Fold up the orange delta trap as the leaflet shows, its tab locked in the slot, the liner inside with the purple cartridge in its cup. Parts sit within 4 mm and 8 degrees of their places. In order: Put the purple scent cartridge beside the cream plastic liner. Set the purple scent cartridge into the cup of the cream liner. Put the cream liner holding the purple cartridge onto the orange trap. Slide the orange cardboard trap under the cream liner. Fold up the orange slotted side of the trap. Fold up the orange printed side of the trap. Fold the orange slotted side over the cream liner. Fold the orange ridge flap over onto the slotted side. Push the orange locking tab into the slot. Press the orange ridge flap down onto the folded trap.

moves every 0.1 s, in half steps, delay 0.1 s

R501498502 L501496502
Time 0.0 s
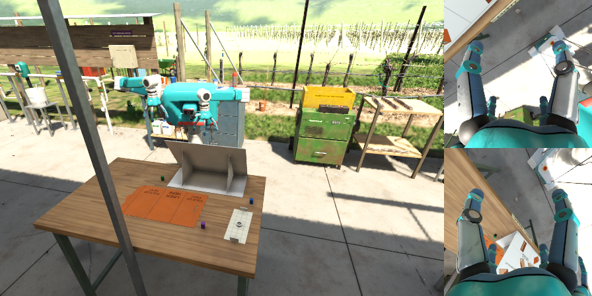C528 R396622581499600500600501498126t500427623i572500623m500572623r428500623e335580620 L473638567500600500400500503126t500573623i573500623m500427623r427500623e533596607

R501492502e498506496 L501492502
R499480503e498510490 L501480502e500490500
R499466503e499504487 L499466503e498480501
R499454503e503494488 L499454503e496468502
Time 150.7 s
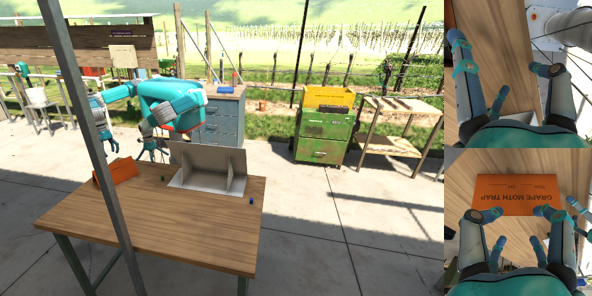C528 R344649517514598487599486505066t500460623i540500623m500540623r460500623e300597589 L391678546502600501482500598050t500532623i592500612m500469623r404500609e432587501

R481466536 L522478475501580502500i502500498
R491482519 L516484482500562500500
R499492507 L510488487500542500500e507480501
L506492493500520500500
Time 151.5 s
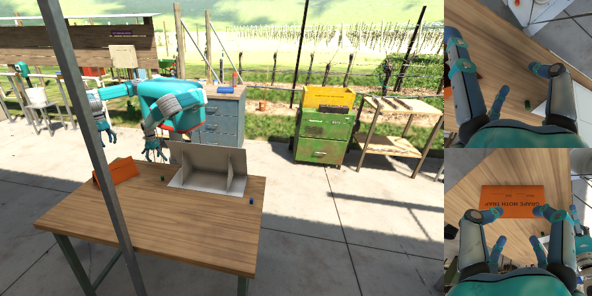C528 R339641526515598487599486505066t500460623i540500623m500540623r460500623e293593595 L395673540500600500547500588050t500532623i594500610m500469623r404500609e439579499

L497506503499484498500
L492514506498470496500
L489524509499452492500
L484532509500436489500
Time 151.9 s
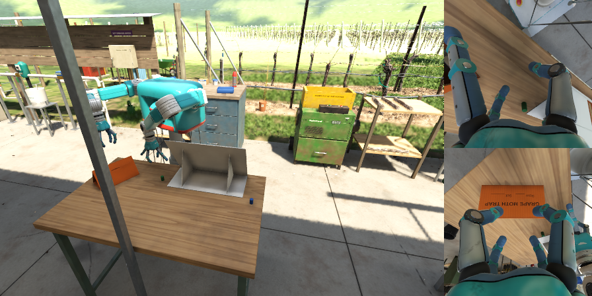C528 R339641526515598487599486505066t500460623i540500623m500540623r460500623e293593595 L395675540502600500537500593050t500532623i594500610m500469623r404500609e437581499

L482534510498432490500
L484532509498436490500
L489522509499452492500
L493514503500468496500
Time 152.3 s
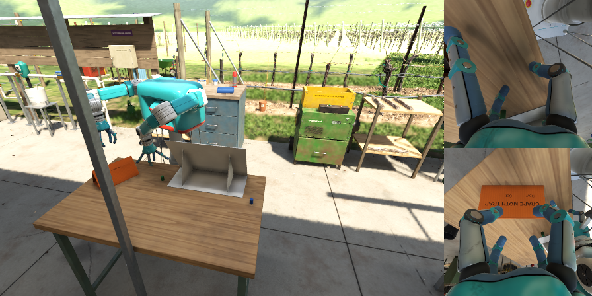C528 R339641525515598487599486505066t500460623i540500623m500540623r460500623e293593595 L391683542510600502489499599050t500532623i594500610m500469623r404500609e431590501

L487510490499484498500
L481506480
L481504480
L484504483
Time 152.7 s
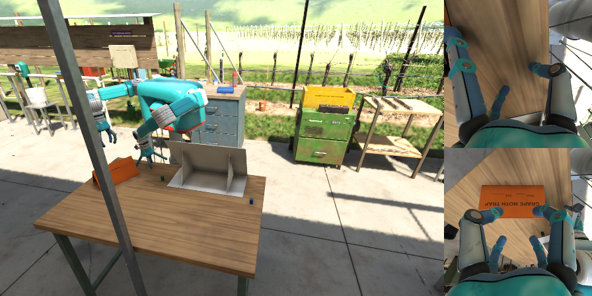C528 R339641525515598487599486505066t500460623i540500623m500540623r460500623e293593595 L388686540512599503474500597050t500532623i594500610m500469623r404500609e430593502

L489500489500500500500
L493498494
L497498497
L498498496
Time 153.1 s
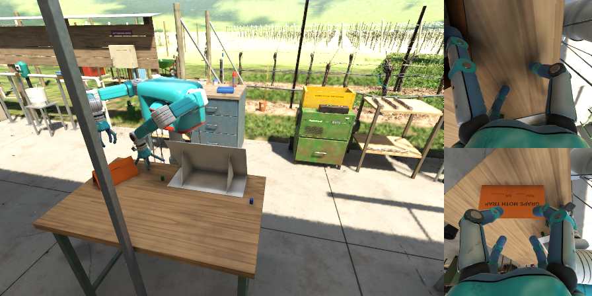C528 R339641526515598487599486505066t500460623i540500623m500540623r460500623e293593595 L385686537512599503474500597050t500532623i594500610m500469623r404500609e429594502

Le498492501
L500496500
hold
L501498502
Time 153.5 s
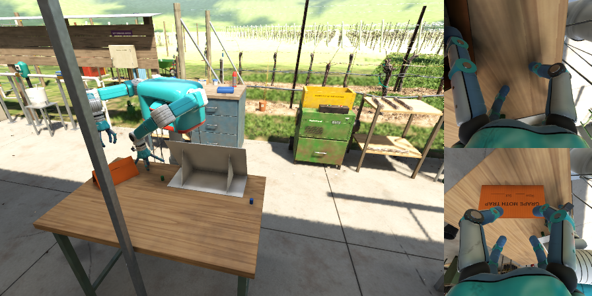C528 R339641525515598487599486505066t500460623i540500623m500540623r460500623e293593595 L385686537512599503475500597050t500532623i594500610m500469623r404500609e429593502

L503496503
L514492518
L526488530500502500500
L530482529501512502500
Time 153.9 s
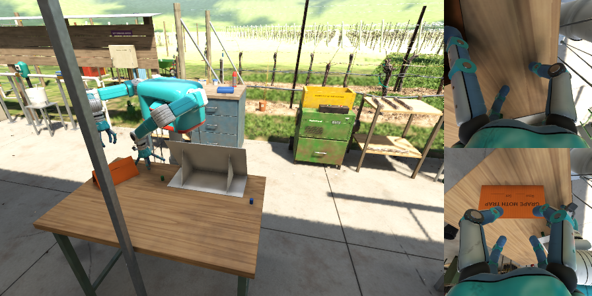C528 R339641525515598487599486505066t500460623i540500623m500540623r460500623e293593595 L387686539512599503475500597050t500532623i594500610m500469623r404500609e429592502

L528476521500524504500
L525468509501546508500
L522462499502566510500
L519458494501572513500
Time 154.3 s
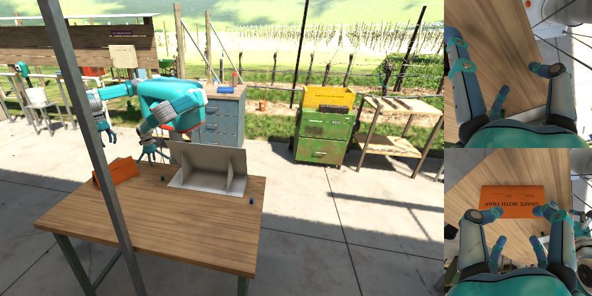C528 R339641526515598487599486505066t500460623i540500623m500540623r460500623e293593595 L392680542508600501501499600050t500532623i594500610m500469623r404500609e432588501

L518462492501566513500
L515470494501550508500
L510480498502532504500e511478500
L504490498501516502500
